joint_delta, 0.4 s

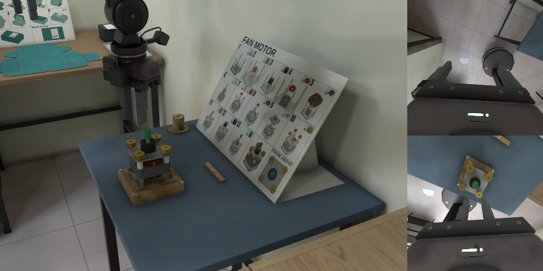R joints 106 46 -114 123 -73 2 151, 384 -166 188, 0 0 -100, 25 -97 0, 28. L joints -9 123 4 111 -71 27 120, 402 425 309, 0 0 -100, 0 -100 0, 110. Torso joints 822. Base. Camera -24 -851 546, 58 67 -46, 76 -66 0

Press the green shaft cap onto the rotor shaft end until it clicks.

R578548484628486528572559 L497502502498500502500500 T499 B500500500
